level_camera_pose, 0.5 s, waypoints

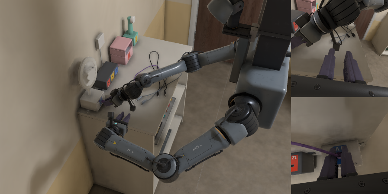R -219 1303 1201, -70 67 26, -34 0 -94, 13. L -111 1227 1038, 36 26 90, 93 0 -37, 22. Base. Camera 1345, -1 73 69, 100 1 0
R445826550430567526466500406013 L472807510536526590593500463022 B500500500

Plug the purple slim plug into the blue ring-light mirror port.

R443825551430567525466500406000
